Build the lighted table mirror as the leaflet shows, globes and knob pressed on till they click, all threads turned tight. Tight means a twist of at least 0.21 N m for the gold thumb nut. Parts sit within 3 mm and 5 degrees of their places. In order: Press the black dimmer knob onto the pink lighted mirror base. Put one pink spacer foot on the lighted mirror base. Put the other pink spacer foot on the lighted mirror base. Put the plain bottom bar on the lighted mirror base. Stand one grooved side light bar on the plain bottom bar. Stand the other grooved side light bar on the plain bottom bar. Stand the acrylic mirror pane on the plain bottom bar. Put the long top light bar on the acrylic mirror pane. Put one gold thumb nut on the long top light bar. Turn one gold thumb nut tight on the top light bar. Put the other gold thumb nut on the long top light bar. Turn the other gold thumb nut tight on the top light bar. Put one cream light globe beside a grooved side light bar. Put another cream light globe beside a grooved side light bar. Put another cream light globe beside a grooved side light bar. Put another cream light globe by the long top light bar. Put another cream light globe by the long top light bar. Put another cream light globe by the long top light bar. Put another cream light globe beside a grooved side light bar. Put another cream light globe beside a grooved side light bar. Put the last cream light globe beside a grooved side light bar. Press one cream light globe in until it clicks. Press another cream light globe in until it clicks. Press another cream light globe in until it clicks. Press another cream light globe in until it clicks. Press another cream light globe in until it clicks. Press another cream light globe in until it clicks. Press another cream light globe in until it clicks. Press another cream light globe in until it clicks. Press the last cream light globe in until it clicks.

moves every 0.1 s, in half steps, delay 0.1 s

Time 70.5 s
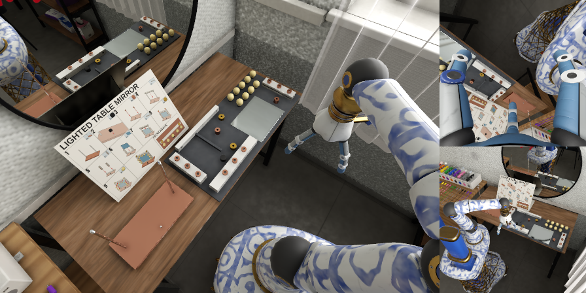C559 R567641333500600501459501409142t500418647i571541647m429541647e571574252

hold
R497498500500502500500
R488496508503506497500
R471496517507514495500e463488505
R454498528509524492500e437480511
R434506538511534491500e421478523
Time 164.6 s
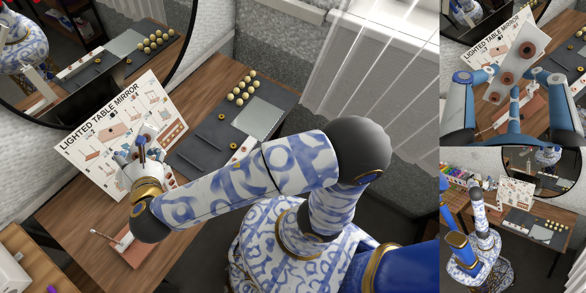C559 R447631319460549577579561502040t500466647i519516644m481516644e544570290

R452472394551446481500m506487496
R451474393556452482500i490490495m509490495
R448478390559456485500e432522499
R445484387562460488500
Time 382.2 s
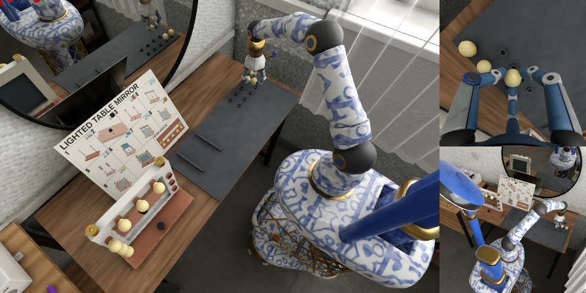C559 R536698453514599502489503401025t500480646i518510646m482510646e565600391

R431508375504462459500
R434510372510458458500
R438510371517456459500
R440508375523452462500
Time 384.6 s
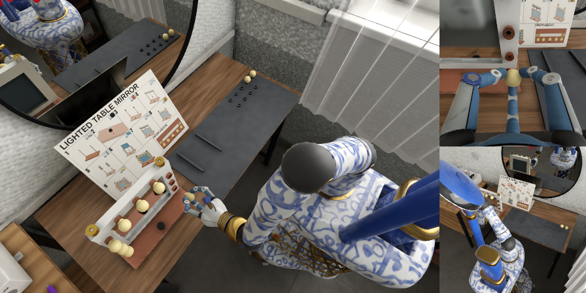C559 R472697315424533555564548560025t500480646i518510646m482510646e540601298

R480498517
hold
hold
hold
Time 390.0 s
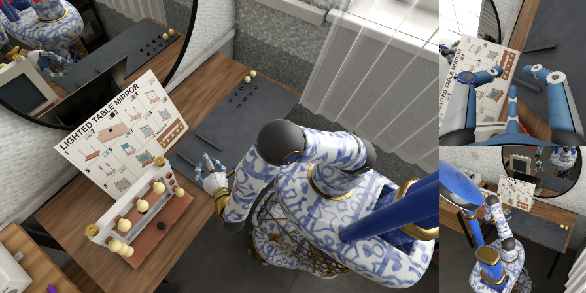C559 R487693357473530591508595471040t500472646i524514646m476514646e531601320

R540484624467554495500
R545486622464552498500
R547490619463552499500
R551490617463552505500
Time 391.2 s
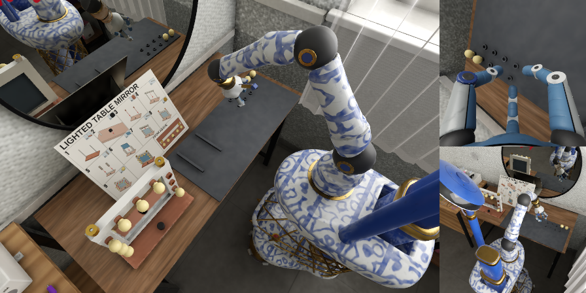C559 R521690430534588534435548441040t500472646i524514646m476514646e554589369

R544512632472550532500
R538516632477542535500
R534518631483536538500
R529522616490526536500
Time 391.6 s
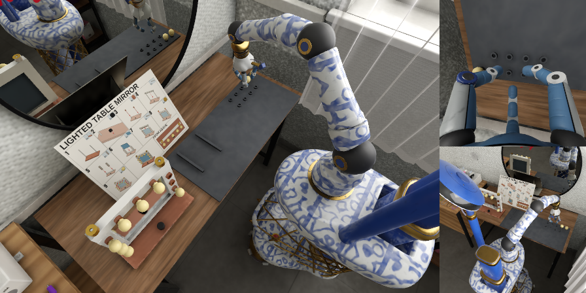C559 R530692457519598506410520461040t500472646i524514646m476514646e563601391

R522528596498518530500
R512532559501510520500
R504534525
R499522504
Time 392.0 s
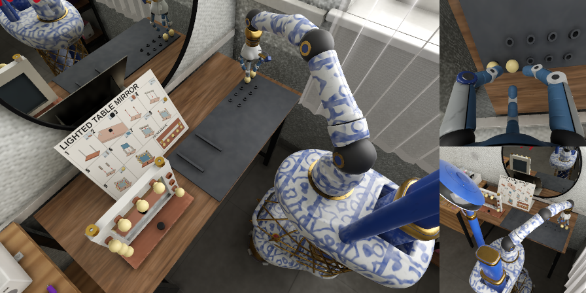C559 R534699474501600502404501472040t500472646i524514646m476514646e571616405

hold
hold
R498500499
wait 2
R500524500
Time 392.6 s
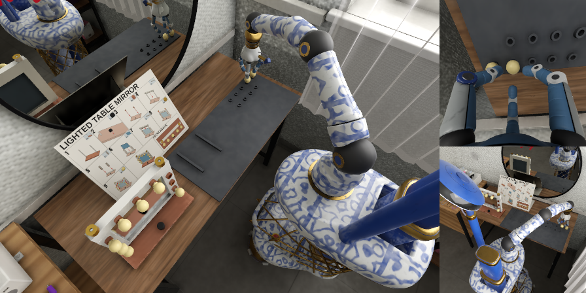C559 R534700474501600502404502472040t500472646i524514646m476514646e571616405

R500546500
R498552499
R497542500
R500526500
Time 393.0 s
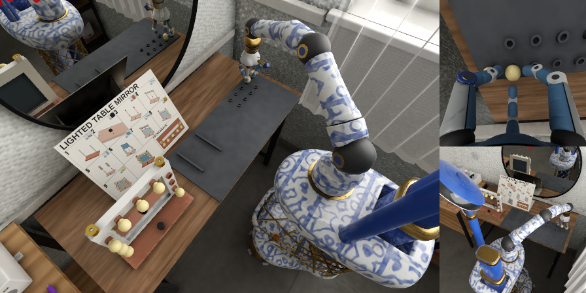C559 R534707474501600502404502471040t500472646i524514646m476514646e570619406

R502508501502502501500
hold
R500498500t500502500i498499500m502499500
Rt500508500i493496500m506496500
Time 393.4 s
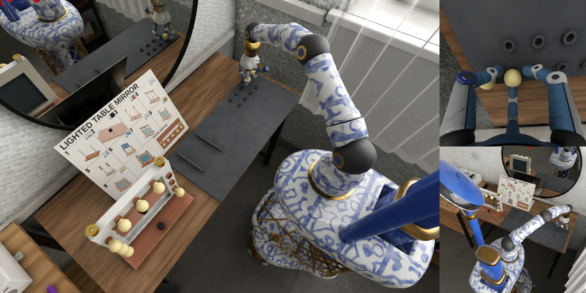C559 R534711475501600503404501472040t500472646i524514646m476514646e570621407

Rt500501500i499499500m501499500
Rt500504499i494496498m506497498
Rt500503500i498498500m502499500
Ri497498501m503498501
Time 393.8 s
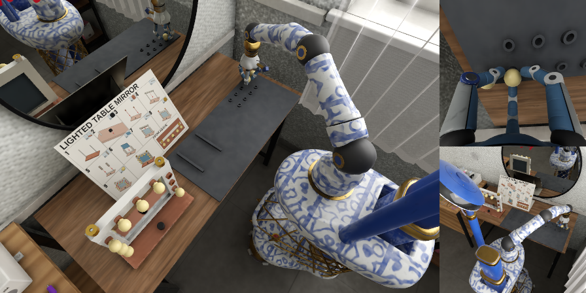C559 R534711475501600503404501472032t500476646i520512646m479512646e570621407

Rt500499501i501501501m499501501
Rt500503498i495497497m504497497
Rt500507496i490494494m510494494
Rt500510495i487493493m512493494
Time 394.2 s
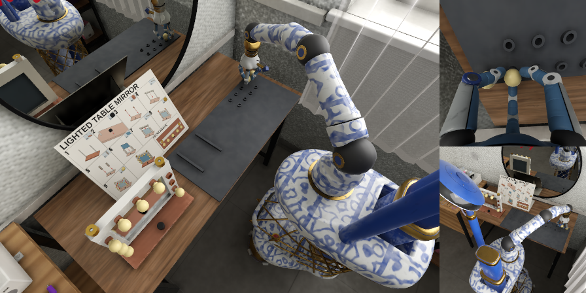C559 R534711475501600503404501472028t500478647i519511646m481511646e570621407

hold
Ri489494495m510494496
Rt500508497
hold
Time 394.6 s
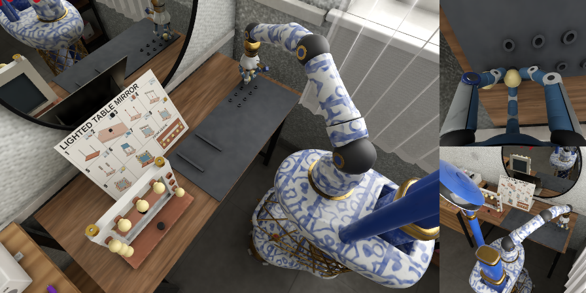C559 R534711475501600503404501472025t500479645i518510645m482510645e570621407

hold
R500488500
R498474499
R497462492498496499500
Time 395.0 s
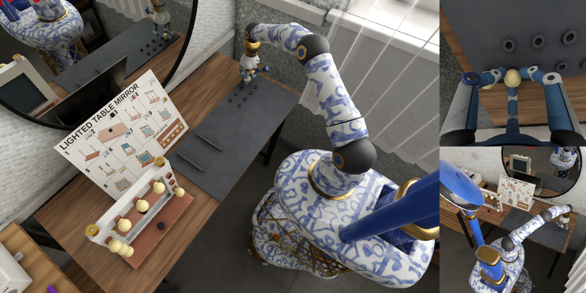C559 R534709475501600503404501472025t500479646i518510645m482510645e570619406

R490456478500490494500
R474456451503476487500
R461458420506460481500
R448464398510446477500
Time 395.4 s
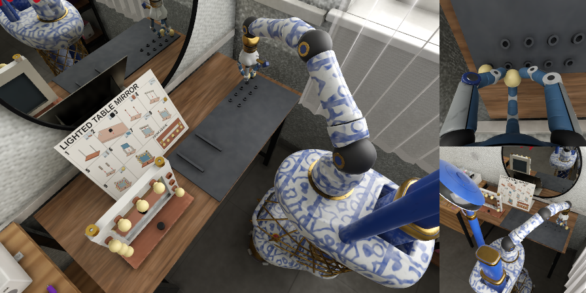C559 R532702470504600504407506464025t500479646i518510645m482510645e569613402

R443468386514436475500
R439470382517430475500
R437472381517428475500e471444421
R437476381516428476500m510495496e475454422
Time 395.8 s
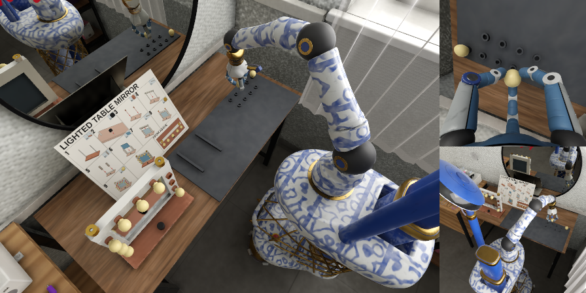C559 R518694445518596522438528426025t500479646i518510645m482510645e560595382

R440478381517428478500e477458421
R441478379517428478500
R444478379519428479500
R447480379519430479500
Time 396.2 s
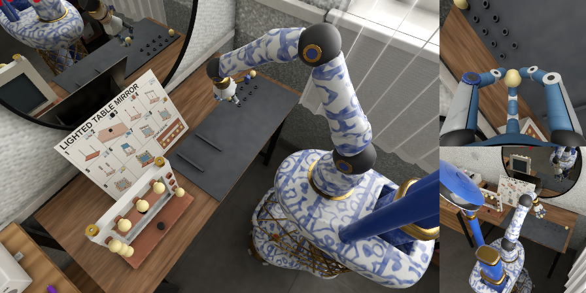C559 R507690423517590541482543412025t500479646i518510645m482511645e556588369

R451480377521430479500
R454482377523430480500
R457484379524432481500
R461488381524434481500
